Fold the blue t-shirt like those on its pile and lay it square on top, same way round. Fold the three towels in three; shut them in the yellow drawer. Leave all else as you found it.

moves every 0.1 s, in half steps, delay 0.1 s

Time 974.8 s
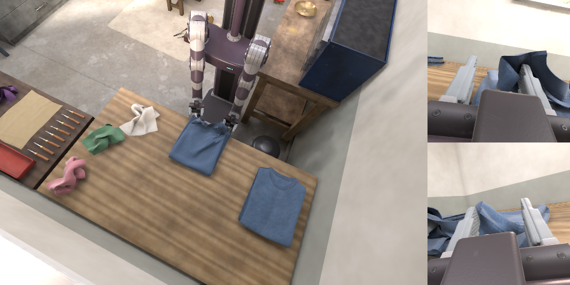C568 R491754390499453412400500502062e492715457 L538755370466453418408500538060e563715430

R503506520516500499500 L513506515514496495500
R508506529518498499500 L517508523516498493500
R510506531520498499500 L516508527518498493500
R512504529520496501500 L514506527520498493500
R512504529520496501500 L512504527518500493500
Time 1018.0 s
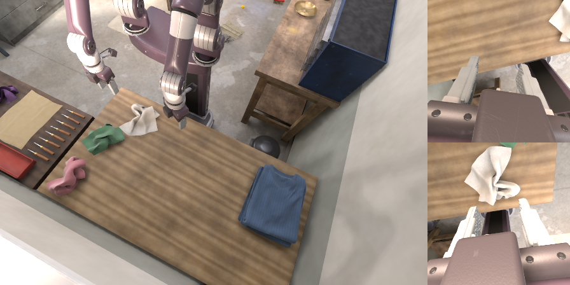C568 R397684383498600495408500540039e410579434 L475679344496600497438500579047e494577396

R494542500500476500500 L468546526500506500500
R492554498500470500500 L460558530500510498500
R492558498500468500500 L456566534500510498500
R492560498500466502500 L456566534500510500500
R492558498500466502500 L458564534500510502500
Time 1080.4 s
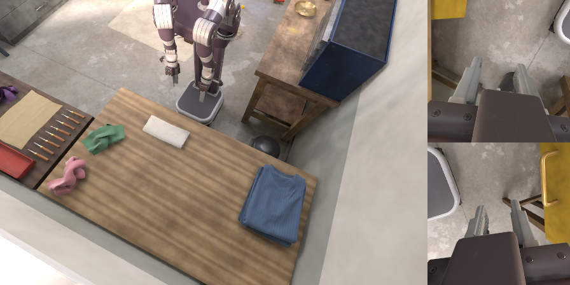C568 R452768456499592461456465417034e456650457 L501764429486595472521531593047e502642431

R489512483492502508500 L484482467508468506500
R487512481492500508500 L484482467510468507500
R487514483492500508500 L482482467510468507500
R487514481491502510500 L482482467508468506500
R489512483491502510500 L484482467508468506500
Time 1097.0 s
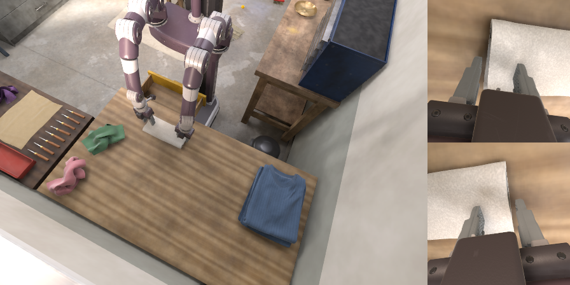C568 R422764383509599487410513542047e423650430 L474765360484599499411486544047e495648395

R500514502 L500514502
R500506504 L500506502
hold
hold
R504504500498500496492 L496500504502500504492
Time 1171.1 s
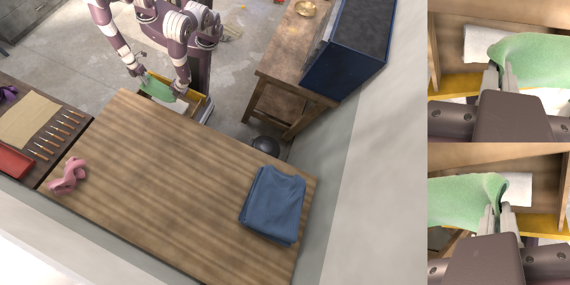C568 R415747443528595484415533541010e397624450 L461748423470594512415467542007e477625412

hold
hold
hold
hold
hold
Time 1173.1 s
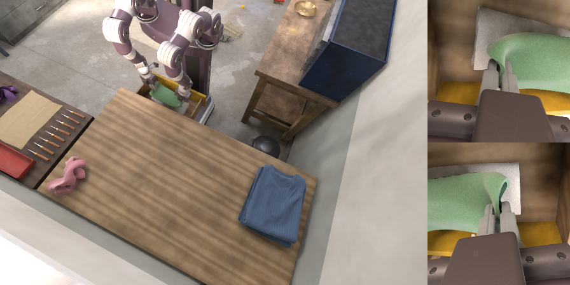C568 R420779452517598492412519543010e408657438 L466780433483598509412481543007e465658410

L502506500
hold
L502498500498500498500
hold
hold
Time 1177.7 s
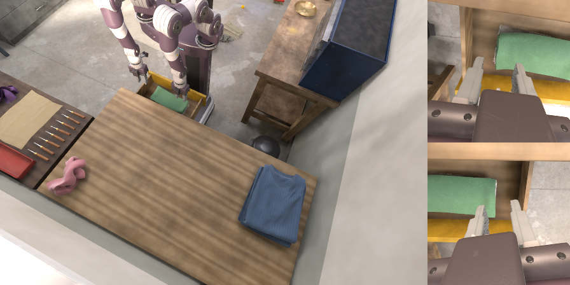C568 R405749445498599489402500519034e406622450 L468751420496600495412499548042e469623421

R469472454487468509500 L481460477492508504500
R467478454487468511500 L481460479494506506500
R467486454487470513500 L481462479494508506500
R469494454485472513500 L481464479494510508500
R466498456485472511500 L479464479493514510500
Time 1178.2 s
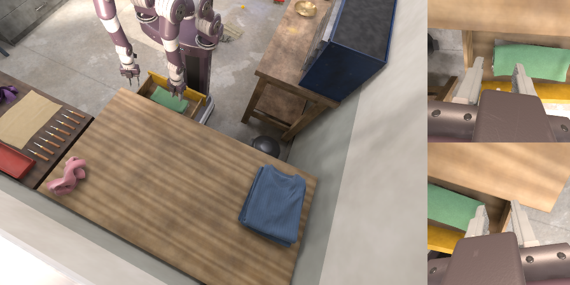C568 R396743431493597476401490490034e402619453 L463740414491599488417499555042e472613426

R466500456485470513500 L479464479493516510500
R467500454485472515500 L479464481493516510500
R467500454487474517500 L479466481491514510500
R464500456487472517500 L479466483491514510500
R464500456487472517500 L479466483491516512500
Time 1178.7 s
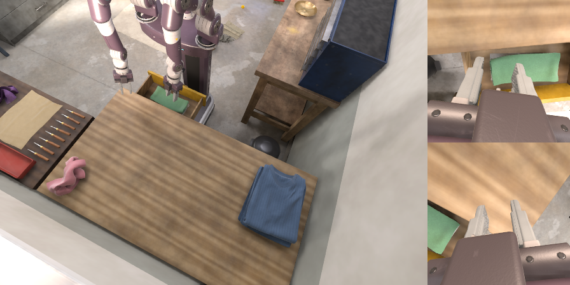C568 R386744418489592461410474465034e397624452 L457731408480597484426496567042e477606430

R464502456487474519500 L477466481491516512500
R464502456487476521500 L477468483491514510500
R465504454487474521500 L477468483491514510500
R465506454489474521500 L477468483491514510500
R462506456489476523500 L477468483491514510500
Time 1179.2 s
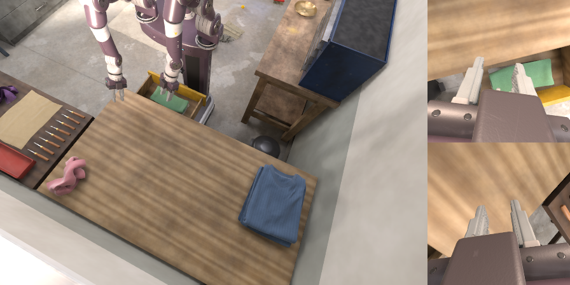C568 R376745405484584448428454448034e392631450 L450722402468593480437495577042e480602432

R462508456489478525500 L475470483491514512500
R464510456489478525500 L475470485491514512500
R462512456491478525500 L475470485489514509500
R462512456491478525500 L475472485489514509500
R463516454490480527500 L473472486489514509500
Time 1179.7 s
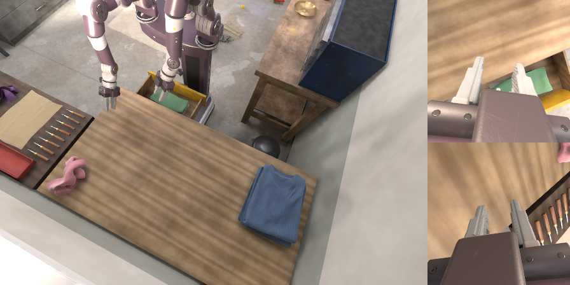C568 R365748392479574436454435440034e387641447 L443714397457587477448497585042e482599434

R462516456490482527500 L475474487491514510500
R470514466493484524500 L481478489491512510500
R479510477493490518500 L486484493494508506500
R491504489496496508500 L494492498
R498500498 L500498500500500502500
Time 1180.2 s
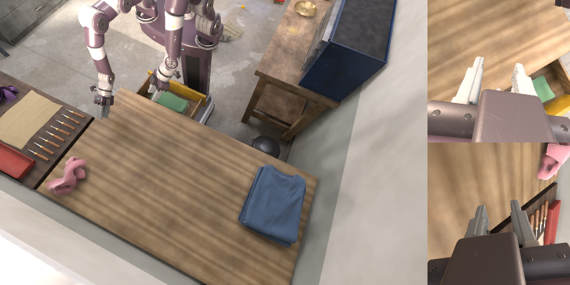C568 R357752382474565428478424439034e384651446 L437708394449582476457500591042e483599434

hold
L502498502
hold
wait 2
R502498502 L502498504
hold
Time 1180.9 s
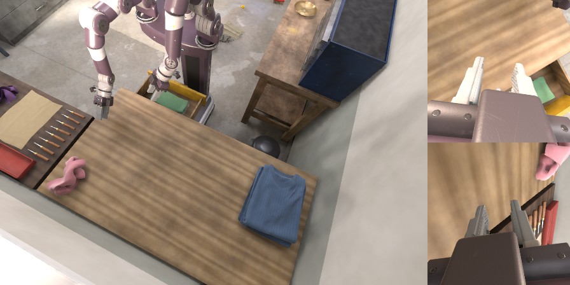C568 R357752382474564428478423440034e384651446 L437708394448582476457500590042e483599434

hold
R502498502
hold
B503501500
B512503500
B525506500
B537508500
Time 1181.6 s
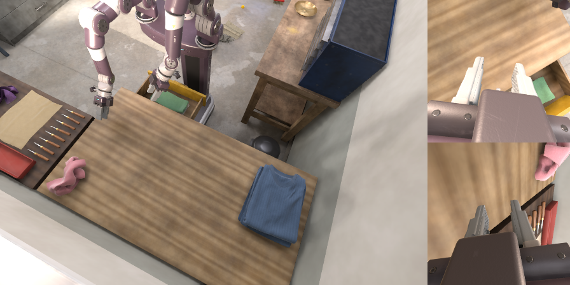C568 R356752379474564428478423440034e383651440 L437708392448582475457500590042e482599429

B546510500
B551512500
B552513500
B549512501
B543510501
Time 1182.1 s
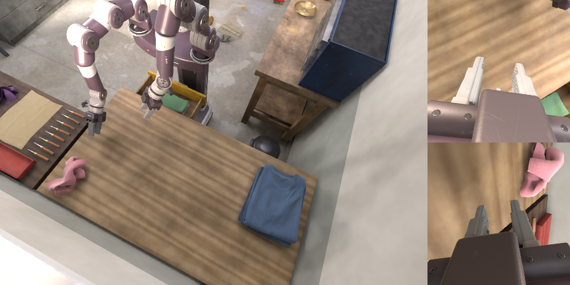C568 R350753351474565428478424439034e377651413 L430709363448582476457499590042e476599402

B534508500
B522505500
B510502500
hold
hold
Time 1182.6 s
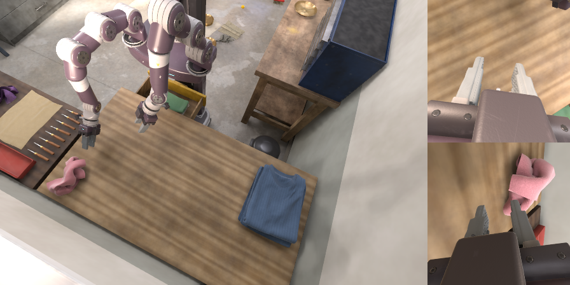C568 R347753338474565428478424439034e375651403 L428708350448582476457499590042e474598392

hold
hold
hold
hold
R502496504
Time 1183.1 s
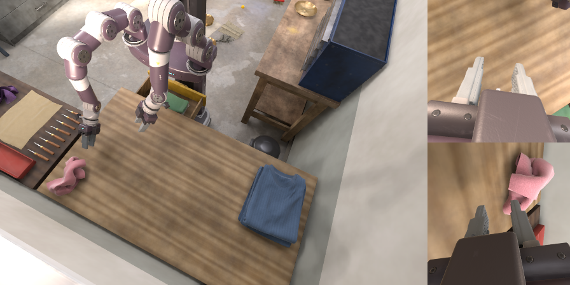C568 R347753338474564428478424440034e375651403 L428709351448582476457499590042e473599391

hold
hold
R498500498502494504496
R496500494502488508500
R494500492501480514500
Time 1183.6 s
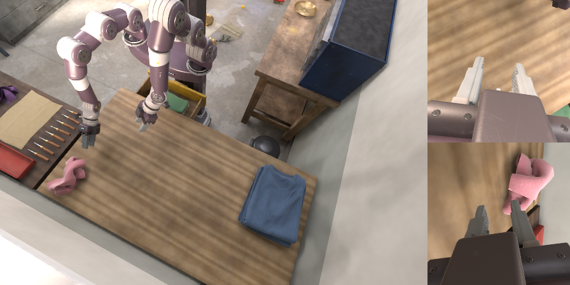C568 R347752338475564428481423438034e374652403 L428708351448582476457500590042e473599391

R492502492503474518500
R493502490503472518500
R493500488503472518500
R493502490501474520500
R493502490501474520500
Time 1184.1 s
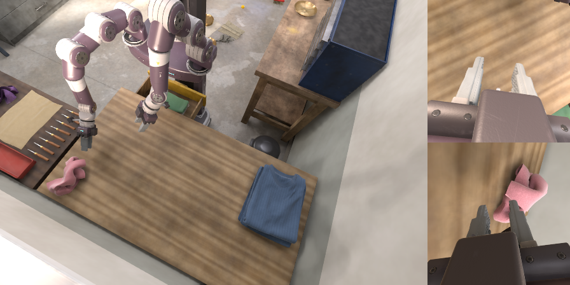C568 R345753335482563424511425435030e370656405 L428708351448582476457500590042e473599392

R495502488501472520500
R493502490499472520500
R493502490499474520500
R493500488499474520500
R493500488497474522500
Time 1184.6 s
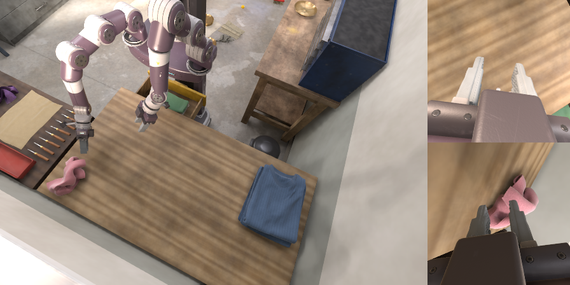C568 R342755331490560421541430442030e367661406 L428708351448582476457500590042e473598392

R493502490497474522500
R493502490497476522500
R495500490495476520500
R496500492495480516500
R496500496497486514500
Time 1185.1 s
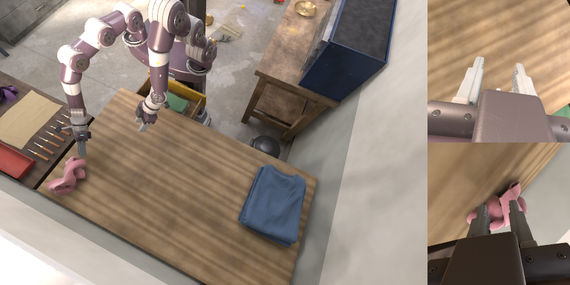C568 R340756328498557418567440457030e364667408 L428708351448582476457500590042e473598392

hold
hold
hold
R502502494
R503504484
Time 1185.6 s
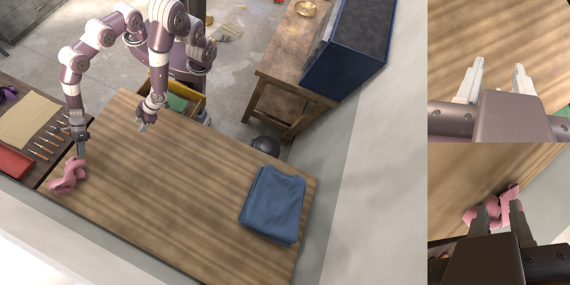C568 R339756327499556417571443460030e364668408 L428708351448582476457500590042e473598392

R505508476
R506510472
R506512468
R506512468
R505508476
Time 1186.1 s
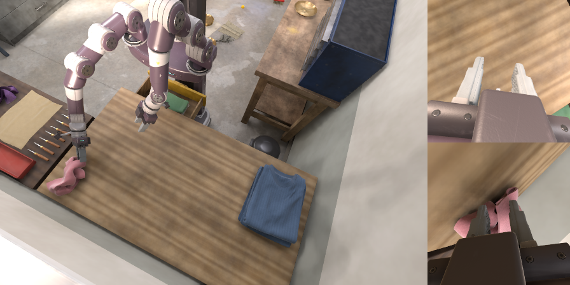C568 R340759319499556417571442460030e368677406 L428708351448582476457500590042e473598392

R505506484
hold
hold
hold
hold
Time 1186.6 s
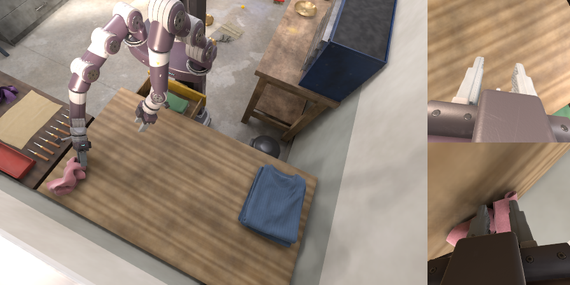C568 R341761316499556417571442460030e369681406 L428708351448582476457500590042e473598392

R502498502500498500492
hold
R502496502500500500500
R502496500500500500492
hold
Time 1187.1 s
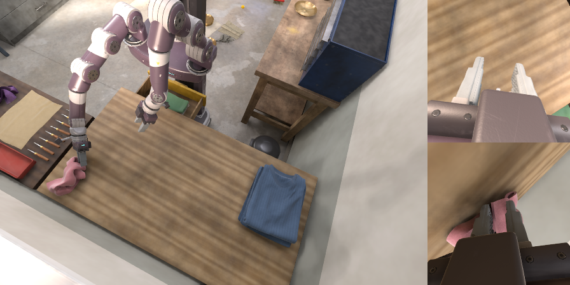C568 R340760316499556417572442460014e369681406 L428708351448582476457500590042e473598392

R502498502500500500494
hold
R502496502500500500497
hold
hold
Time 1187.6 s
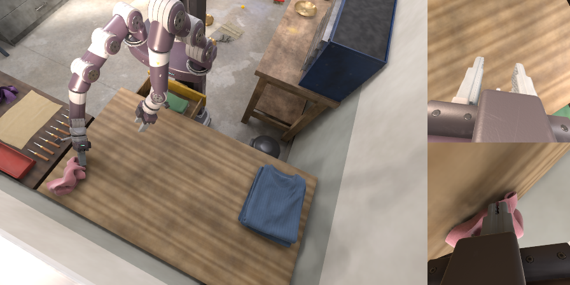C568 R341761316499556417571442460003e369681406 L428708351448582476457500590042e473598392

hold
R502498504500500502497
hold
hold
R504480506500504498500
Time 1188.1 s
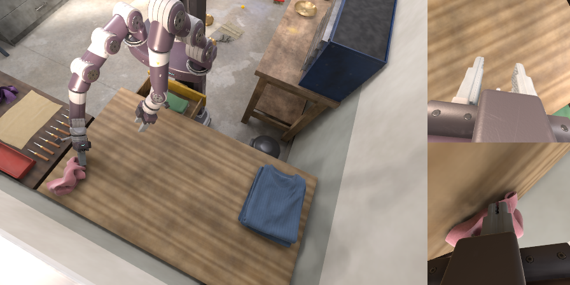C568 R341761316499556417572443460003e369681406 L428708351448582476457500590042e473598392

R507462510500508496500
R513444515502510496500
R515428521502510496500
R519424523504512496500
R521426521504514494500
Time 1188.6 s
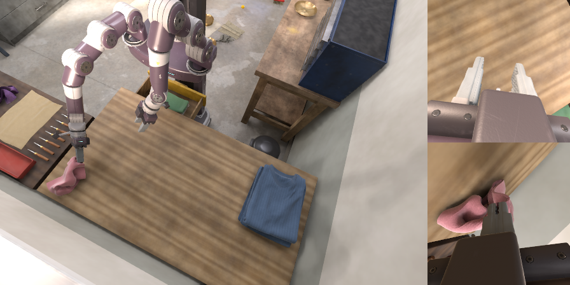C568 R343747320494557418566441454003e370658404 L428708351448582476457500590042e473599392

R521428521502514492500
R519430521503514490500
R521432519503514484500
R523436519501516476500
R523438517499518474500
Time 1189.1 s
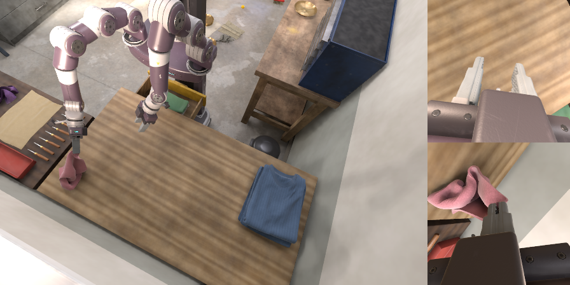C568 R348729325489560421552436444003e375636407 L428708351448582476457500590042e473599391

R525440517500520472500
R527440518500520470500
R529440518502518472500
R529442518502518472500
R529442516500518472500
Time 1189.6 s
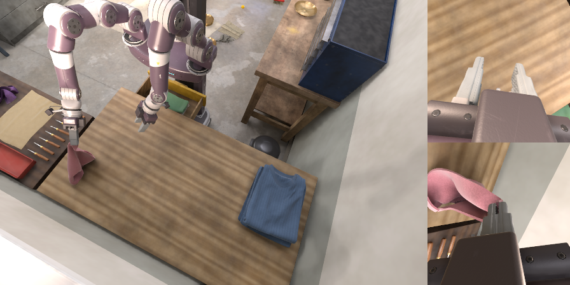C568 R355712330490562422523426437003e381620413 L428708351448582476457500590042e473599391

R529442518502518472500
R531440518502518470500
R533440520502518472500
R533438522502518472500
R533436524501516474500
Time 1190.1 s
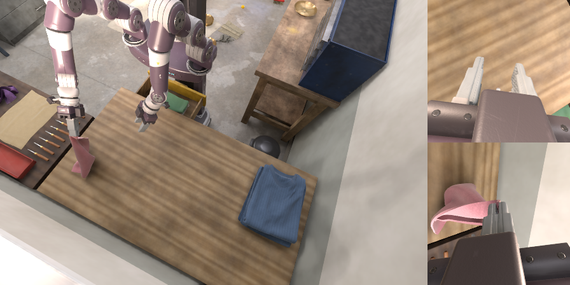C568 R363697335493565424492424436003e388607422 L428708351448582476457500590042e473599391

R533438524503512474500
R535436524503512474500
R535436526503512476500
R536434528505512474500
R538434528505512474500
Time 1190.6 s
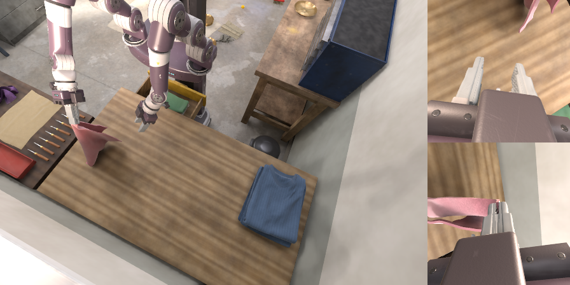C568 R372679341499567426467430437003e395595434 L428708351448582476457500590042e473599391

R538434530505514474500
R534436530505514476500
R529448526505510480500
R521462519505506486500
R511478511502504492500
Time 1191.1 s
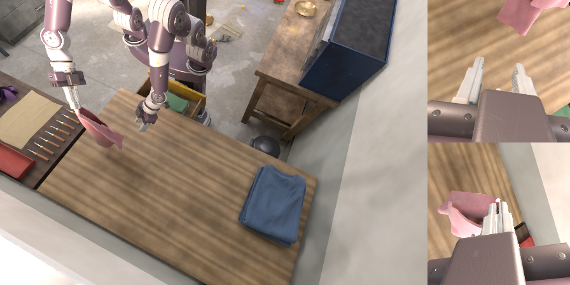C568 R380663348504569428446440440003e401589446 L428708351448582476457500590042e473599391

hold
hold
hold
hold
hold
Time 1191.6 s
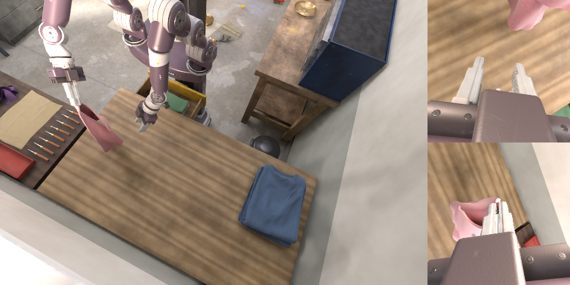C568 R381661348505569428444442440003e401588447 L428708351448582476457500590042e473599391

hold
hold
hold
hold
hold
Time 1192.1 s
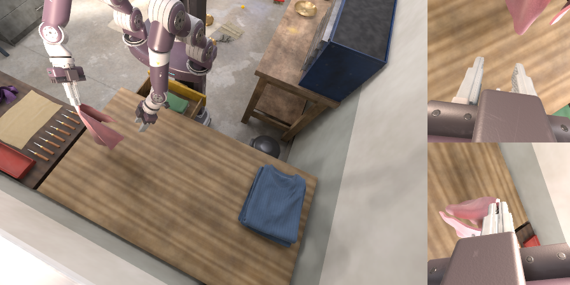C568 R381661348505569428444442441003e401588447 L428708351448582476457500590042e473599391

hold
hold
hold
hold
hold
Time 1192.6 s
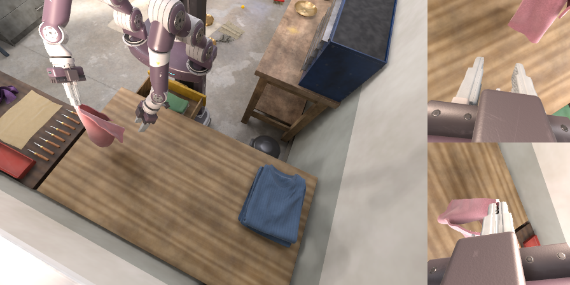C568 R381661348505569428444442441003e401588447 L428708351448582476457500590042e473599391

hold
hold
hold
hold
hold
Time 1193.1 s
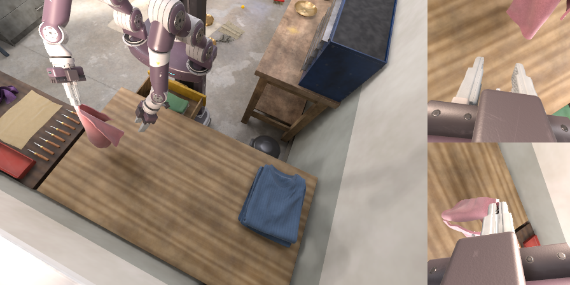C568 R381661348505569428444442441003e401588447 L428708351448582476457500590042e473599391

hold
hold
hold
hold
hold
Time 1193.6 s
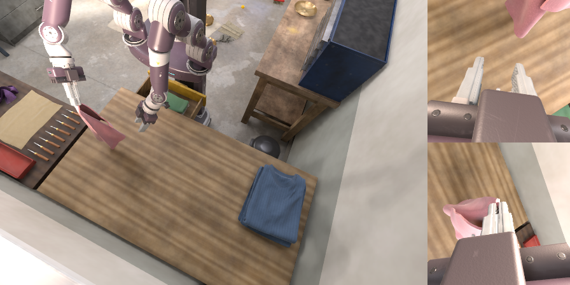C568 R381661348505569428444442441003e401588447 L428708351448582476457500590042e473599391

hold
hold
hold
hold
hold
